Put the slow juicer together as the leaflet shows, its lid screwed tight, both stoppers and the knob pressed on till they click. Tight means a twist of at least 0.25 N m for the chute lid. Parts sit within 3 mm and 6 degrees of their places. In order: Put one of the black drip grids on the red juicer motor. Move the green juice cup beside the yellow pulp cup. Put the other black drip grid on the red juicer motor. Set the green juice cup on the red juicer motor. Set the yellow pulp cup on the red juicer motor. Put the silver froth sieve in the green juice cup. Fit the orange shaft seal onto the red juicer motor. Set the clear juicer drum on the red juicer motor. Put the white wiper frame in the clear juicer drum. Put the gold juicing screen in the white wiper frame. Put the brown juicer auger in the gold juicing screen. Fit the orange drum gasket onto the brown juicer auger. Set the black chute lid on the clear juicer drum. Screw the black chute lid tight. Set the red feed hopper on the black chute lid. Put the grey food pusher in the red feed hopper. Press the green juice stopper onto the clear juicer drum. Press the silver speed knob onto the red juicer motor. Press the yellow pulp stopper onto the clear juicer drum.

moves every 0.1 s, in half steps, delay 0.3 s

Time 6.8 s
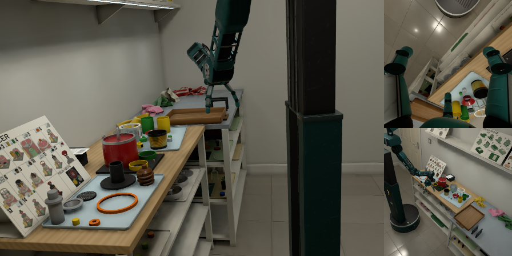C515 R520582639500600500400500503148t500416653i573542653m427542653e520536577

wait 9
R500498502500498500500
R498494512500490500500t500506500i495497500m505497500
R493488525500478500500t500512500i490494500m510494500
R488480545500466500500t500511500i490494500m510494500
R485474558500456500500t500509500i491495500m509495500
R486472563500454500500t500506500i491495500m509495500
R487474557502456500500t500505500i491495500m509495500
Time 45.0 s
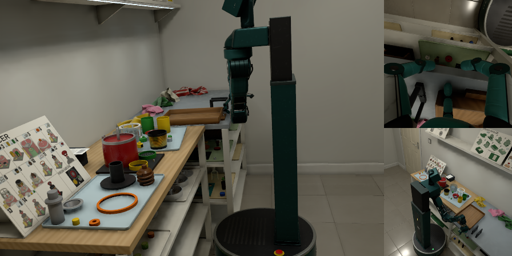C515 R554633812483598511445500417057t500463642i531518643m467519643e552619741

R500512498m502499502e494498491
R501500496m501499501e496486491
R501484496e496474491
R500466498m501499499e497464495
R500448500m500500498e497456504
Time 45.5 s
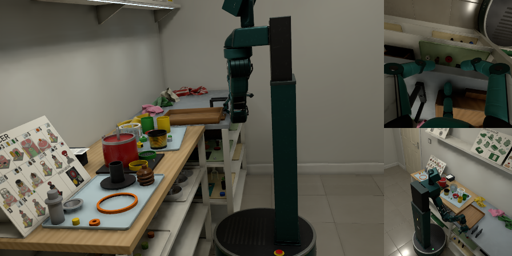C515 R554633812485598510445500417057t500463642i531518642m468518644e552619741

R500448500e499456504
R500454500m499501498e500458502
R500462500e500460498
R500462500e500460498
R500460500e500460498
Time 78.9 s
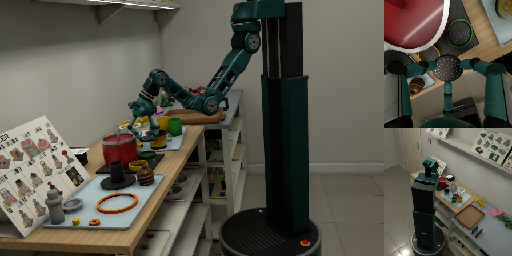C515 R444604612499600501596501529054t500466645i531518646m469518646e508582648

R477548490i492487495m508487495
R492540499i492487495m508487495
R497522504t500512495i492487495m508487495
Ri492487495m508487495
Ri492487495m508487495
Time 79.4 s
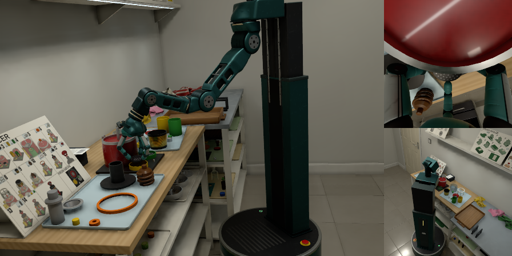C515 R434619603499600500595500532054t500466645i531518647m469518646e505576644

R500502500i492487495m508487495
Ri492487495m508487495
Ri492487495m508487495
R500502500i492487495m508487495
R500504500i492487495m508487495
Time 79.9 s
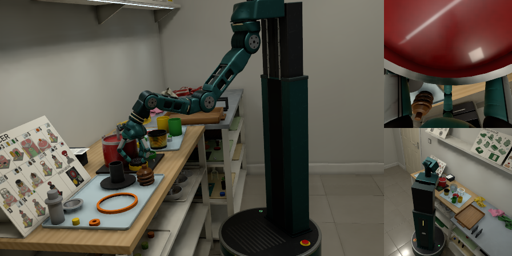C515 R434621603499600500595501532054t500466645i531518647m469518646e505577645

R500504502i492487495m508487495
R500504502i492487495m508487495
R500506500i492487495m508487495
R500506500i492487495m508487495
R500506500i492487495m508487495
R500504500i492487495m508487495
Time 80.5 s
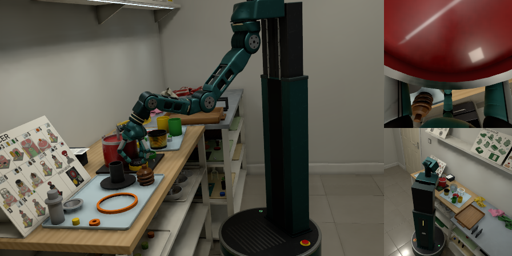C515 R434622603499600500595501532054t500466645i531518647m469518646e505577645

R502506500i492487495m508487495
R500506500i492487495m508487495
Ri492487496m508487496
Ri492487496m508487496
Ri492487496m508487496
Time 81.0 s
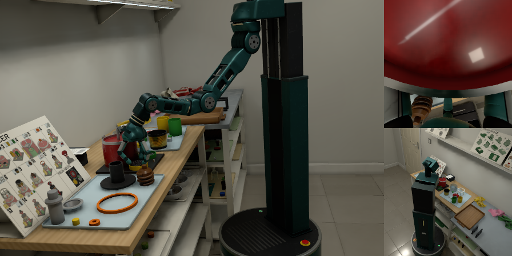C515 R434624603499600500595501532054t500466645i531518646m469518646e506577645

Ri492487496m508487495
Rt500509496i493492497m507492497
Rt500503499i498497499m502497499
Rt500500501i500500501m500500501
R502500500t500499502i501500502m499500502
R502496500
R500494500
R500488500
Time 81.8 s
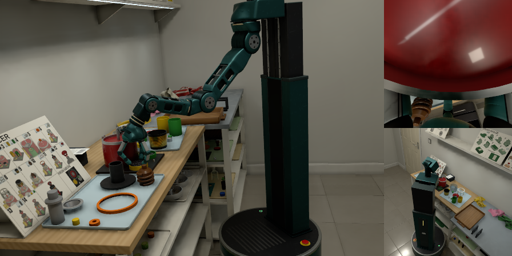C515 R434624603499600500595501532054t500465646i531518646m469518647e505577645

R500472500t500499500i501501499m499500499
R500454500t500497500i502501499m498501499
R500432500t500496500i502501499m497502499
R498414500i502501500
R498406500500500498500t500498500i502501500
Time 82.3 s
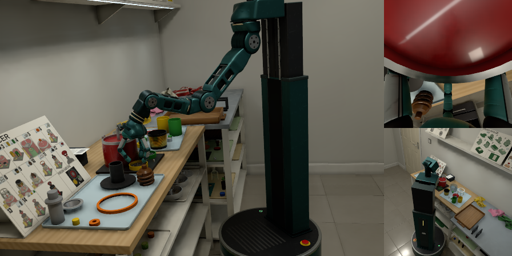C515 R434619603499600500595501532056t500464647i532518648m469518648e505577645

R500412500m499501500
R500430500t500499500
R500454500500500498500
R500476500
hold
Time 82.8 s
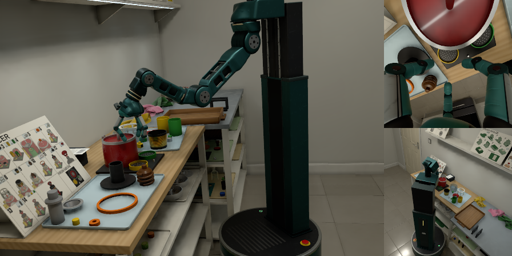C515 R434597603499600500595501532063t500460647i534520647m466520647e501570642

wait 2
Rt500498501i502501501m498501501
Rt500487505i511506505m489506505
Rt500472507i523513507m476514507
Rt500464504i533519504m467519504
Rt500471501i524514501m476514501
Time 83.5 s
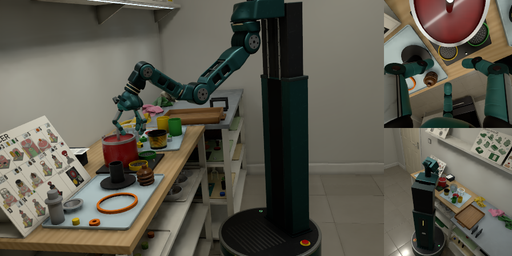C515 R434592603500600500595500532064t500459648i535520647m465520648e499567641

Rt500485499i517510498m484509498
Rt500491498m493504498
hold
Rt500497499
Rt500501500
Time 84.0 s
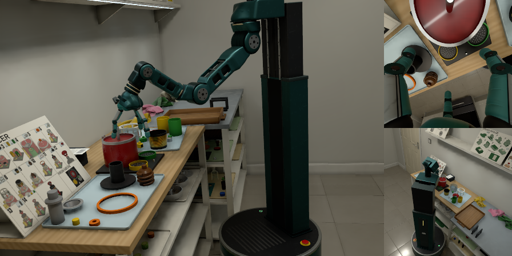C515 R434592603500600500595500532144t500419654i569540653m431540654e499567641

R500496500t500501500
R500486500e500486500
R500472500e500470500
R500458500e500458500
R502450500e498454498
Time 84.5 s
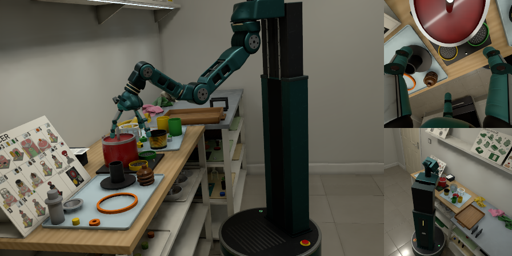C515 R434592603500600500595500532148t500416652i573542653m427542652e499567641

R500446500e496452497
R500454500e498456498
R500460500e500458500
R500460500e500458500
R500458500e500458500
